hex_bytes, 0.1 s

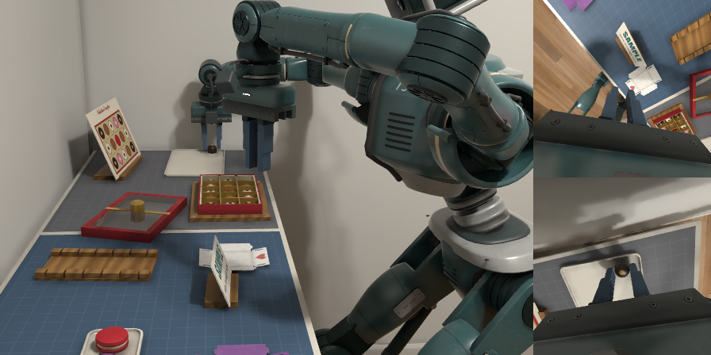R -146 439 1722, 0 99 13, 100 -1 9, 27. L -9 262 928, 1 100 0, -72 1 70, 16. Base. Camera 467, 1 30 96, 100 -2 0

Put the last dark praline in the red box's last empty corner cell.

80A7FE8017F57FD7FDC92800800800800800800DB2800800800
